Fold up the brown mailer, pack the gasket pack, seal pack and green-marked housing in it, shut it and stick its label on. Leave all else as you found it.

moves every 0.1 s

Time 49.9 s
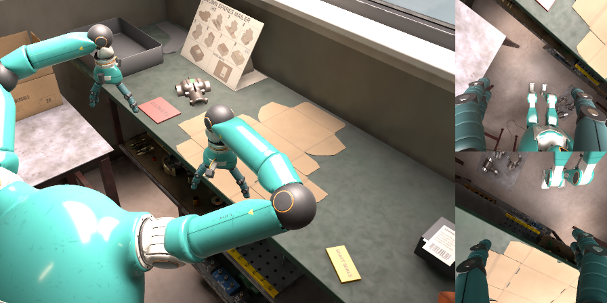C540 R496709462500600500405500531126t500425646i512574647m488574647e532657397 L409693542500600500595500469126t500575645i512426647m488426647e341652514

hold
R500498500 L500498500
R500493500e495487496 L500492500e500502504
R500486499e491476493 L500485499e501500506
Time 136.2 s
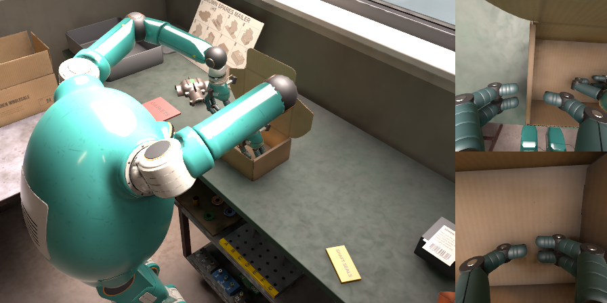C540 R522746529507600505566499425012t500486625i512514627m488516625e531639471 L495718560506600505566500425034t500526629i512474630m488475630e426649590

R499484498 L488484512
R499467499t500496503 L476481522498501502500
R499455500t500498501 L463488530498501503500
R498456499 L457497535497502503500
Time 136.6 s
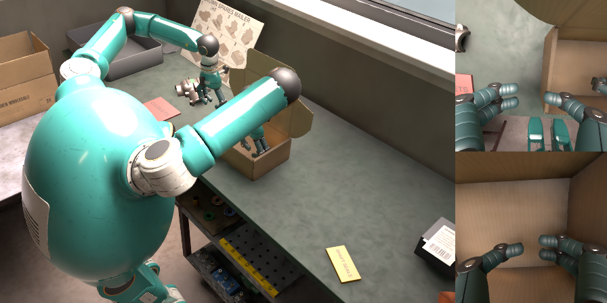C540 R522733529506600505566500425021t500481629i512519630m488519630e531631467 L486712569504600503565500424034t500526629i512475630m488475630e414645594

R499458500e497474488 L457500537497502503500
R503462495499501501500e498477487 L458504537497502503500
R508468489499502501500 L458507536498501503500
R517479478499504502500 L458510535499501502500
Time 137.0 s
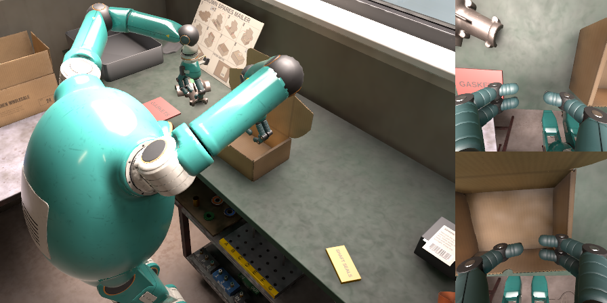C540 R523717527506600505565500424021t500480629i512519630m488519630e531620460 L469712583501600500563499422034t500526629i512475630m488475630e393643595

R527491466498506502500 L458513535500502501500
R533498459498508502500 L459515535
R534499457499508502500e513496460 L459515535500501501500
R534499457499508502500 L458515535500501501500
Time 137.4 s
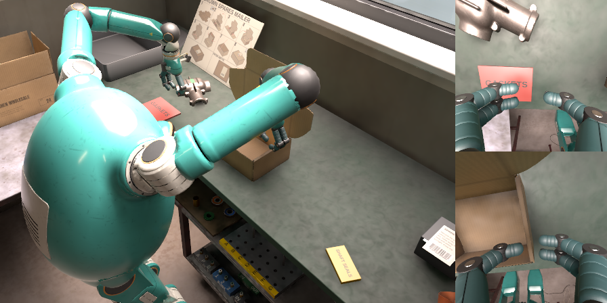C540 R535713512504600503558500418021t500480629i512519630m488519630e537618443 L451717598500600499562499421034t500526629i512475630m488475630e377642593

R533498458498508502500 L458516535500501500500
R532500457498508502500 L469512526500501500500
R531501457499508501500 L486506512
R530502455499507501500e503503461
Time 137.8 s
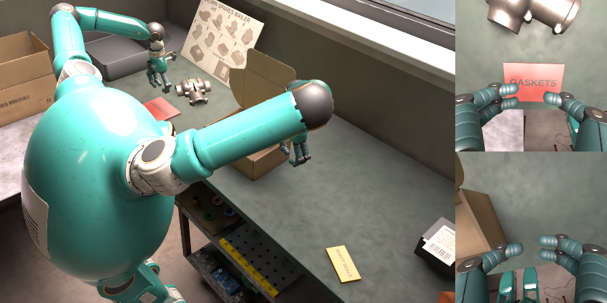C540 R550712491502600501546500411021t500480629i512519630m488519630e540618425 L436722611500600499560499420034t500526629i512475630m488475630e368641590

R527504454499507501500e500502462
R523506453499507501500e499505459
R520507452499506500500e499513455
R519510450499506500500
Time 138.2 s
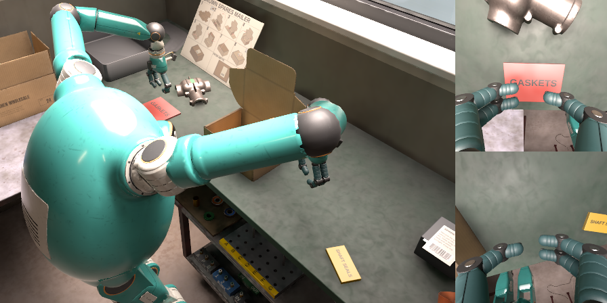C540 R560714470501600500537500407021t500480629i512519630m488519630e540622406 L436723611500600499560499420034t500526629i512475630m488475630e368641590

R520508450500507500500
R519509450500507500500e492515459
R519509450500506500500
R519509450499506500500
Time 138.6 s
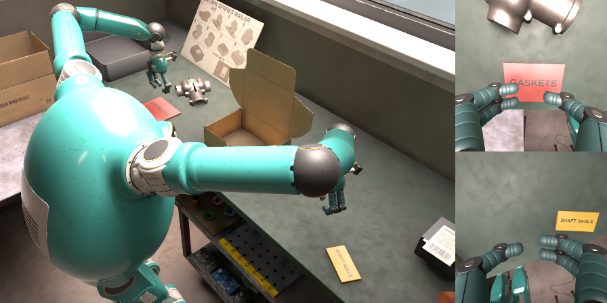C540 R568717448500600500528500404021t500480629i512519630m488519630e536628388 L436723611500600499560500420034t500526629i512475630m488475630e368641590

R519508450499506500500
R518509450500506500500
R518509450500506500500
R513506463500505500500
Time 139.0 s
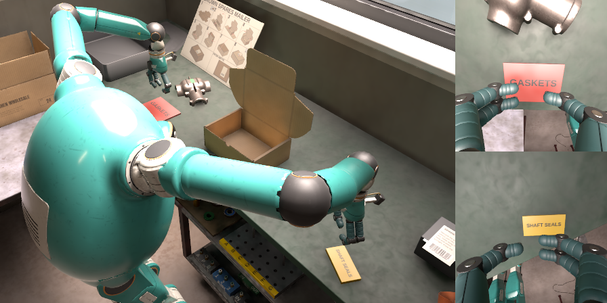C540 R576721426500600500519500402021t500480629i512519630m488519630e530631376 L436722611500600499560500420034t500526629i512475630m488475630e368641590

R506503484
hold
hold
hold
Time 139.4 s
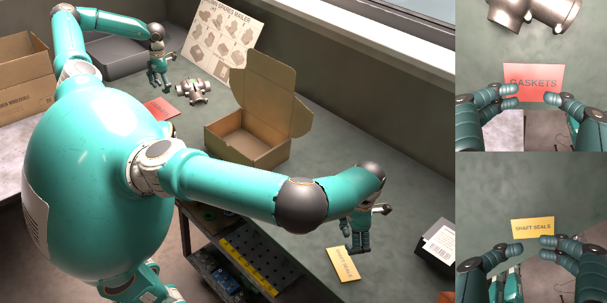C540 R578722422500600500517500401021t500480629i512519630m488519630e529632374 L436722611500600499560500420034t500526629i512475630m488475630e368641590

R500500500
hold
R499499499 L500498499
R499498499
hold
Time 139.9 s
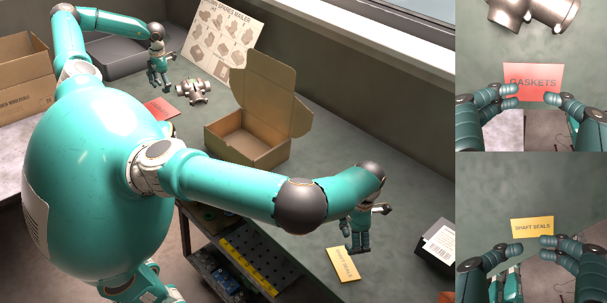C540 R577721422501600500517500401021t500480629i512519630m488519630e529632373 L436722611500600499560500420034t500526629i512475630m488475630e368641590

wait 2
Lt500502501i500499501m500498501
Lt500516508i500485509m500484509
Lt500543510i500456512m500456512
Lt500560502i500438503m500438503
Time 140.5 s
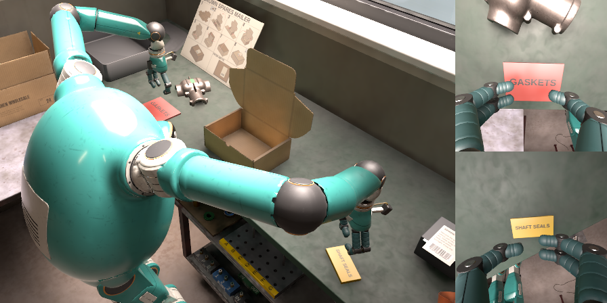C540 R577721422501600500517500401021t500480629i512519630m488519630e529632373 L436722611500600499560500420067t500543638i512459640m488458640e368641590

Lt500556490i500439489m500440489
Lt500536486i500462485m500462485
Lt500518489
hold
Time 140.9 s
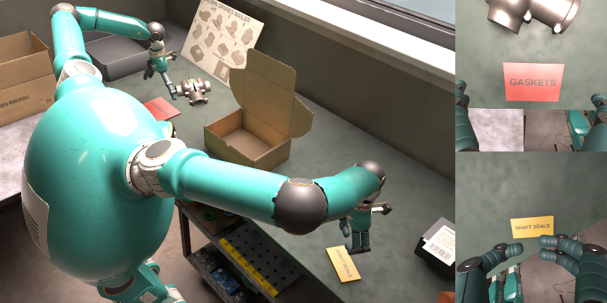C540 R577721422500600500517500401021t500480629i512519630m488519630e529632373 L436722611500600499560500420126t500599628i512399630m488399630e368641590

hold
Rt500498502i500502502m500502502
Rt500483509i500517510m500517510
Rt500453511i500548513m500548513
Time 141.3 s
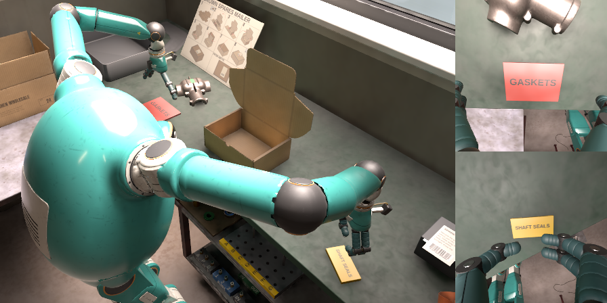C540 R577721422500600500517500401039t500471635i512528637m488528637e529632373 L436722611500600499560500420126t500602626i512398629m488398629e368641590

Rt500433501i500567503m500567503
Rt500435487i500566488m500566488
Rm500541484
Rm500519488
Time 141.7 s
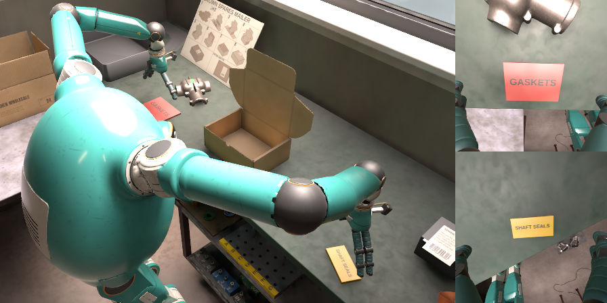C540 R577721422500600500517500401126t500401628i512599631m488599632e529632373 L436722611500600499560500420126t500602626i512398629m488398629e368641590

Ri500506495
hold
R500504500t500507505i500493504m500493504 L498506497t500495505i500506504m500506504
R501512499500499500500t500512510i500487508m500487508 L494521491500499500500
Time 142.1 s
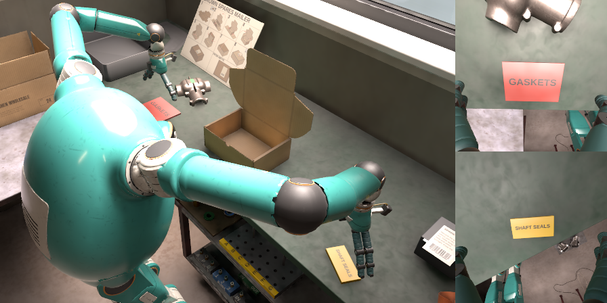C540 R577722422500600500517500402126t500401629i512598631m488598631e529632374 L436724610500600499560500420126t500600628i512401631m488401631e368641590

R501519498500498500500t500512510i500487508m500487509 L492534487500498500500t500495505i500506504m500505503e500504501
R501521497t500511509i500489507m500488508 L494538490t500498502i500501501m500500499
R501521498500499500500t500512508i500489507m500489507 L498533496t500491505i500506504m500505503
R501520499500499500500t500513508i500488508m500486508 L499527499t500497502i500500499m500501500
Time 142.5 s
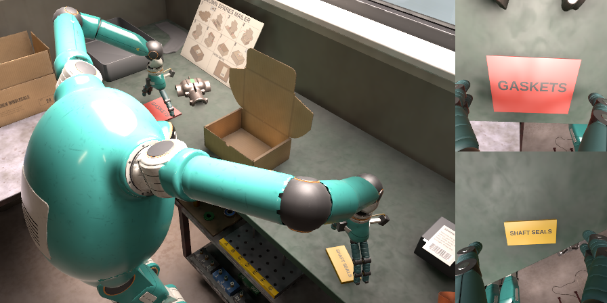C540 R578731421500600500520500402126t500416640i512584640m488584641e531634376 L434739606499600499562499421126t500593633i512406634m488405633e369644591

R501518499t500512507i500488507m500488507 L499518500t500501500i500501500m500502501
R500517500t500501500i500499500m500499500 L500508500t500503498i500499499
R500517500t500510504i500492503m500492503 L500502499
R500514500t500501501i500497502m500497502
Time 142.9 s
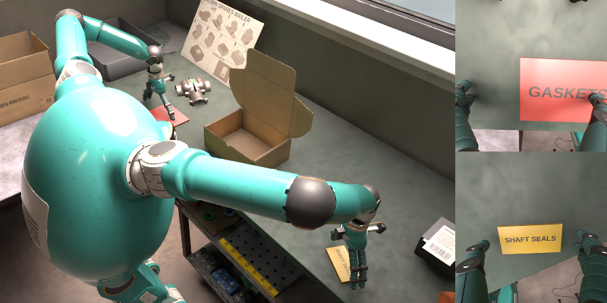C540 R578739421500600500520500402126t500426645i512576645m488575645e534636379 L434742606500600499562499421126t500595632i512405633m488406634e370646592

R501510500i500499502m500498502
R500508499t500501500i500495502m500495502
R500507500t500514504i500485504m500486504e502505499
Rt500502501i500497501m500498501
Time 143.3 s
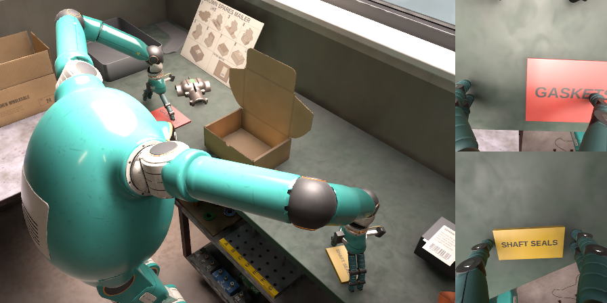C540 R578741420501600499520499402124t500429647i512571647m488571647e535637380 L434742606500600499562499421126t500595631i512405633m488406634e370646592

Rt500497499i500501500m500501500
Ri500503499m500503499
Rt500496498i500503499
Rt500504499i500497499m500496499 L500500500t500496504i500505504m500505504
